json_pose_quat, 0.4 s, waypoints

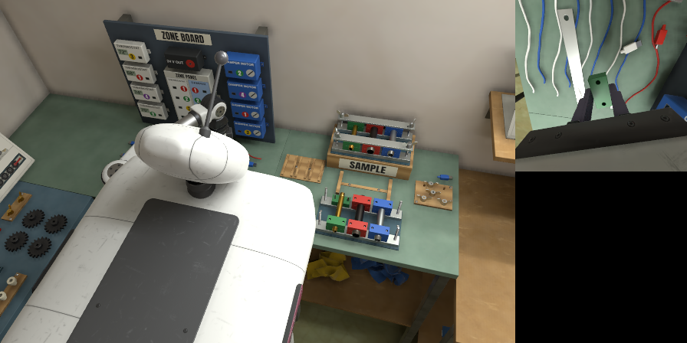R 646 200 952, 0 1 -100, 92 40 0, 30. Base. Camera -246 -286 2034, 60 24 -76, 29 -95 -8
{"arm": {"position": [0.646, 0.200, 0.952], "rotation": [0.002, -0.548, -0.836, -0.003], "gripper": 0.030}, "base": [0.000, 0.000, 0.000]}

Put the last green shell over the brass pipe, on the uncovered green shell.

{"arm": {"position": [0.628, 0.055, 0.968], "rotation": [0.002, -0.604, -0.797, -0.002], "gripper": 0.000}}
